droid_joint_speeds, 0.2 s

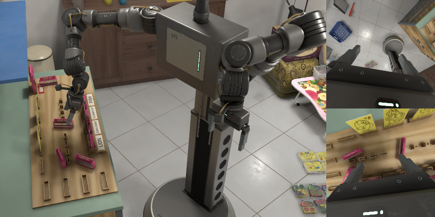R joints 80 60 -117 112 -51 -40 -16, 466 -445 168, 35 -20 -91, -49 -87 0, 100. L joints -14 138 21 114 -67 42 138, 409 433 573, 0 0 -100, 0 -100 0, 110. Torso joints 924. Base. Camera 1228 952 1439, -56 -55 -62, -71 70 2

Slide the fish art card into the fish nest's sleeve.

[-0.06, -0.34, 0.11, -0.81, 0.19, 0.40, -0.36, 0.09, 0.01, 0.01, 0.00, -0.01, -0.01, 0.02, -0.01, 0.00, -0.006, 0.000, 0.000, 0.00]
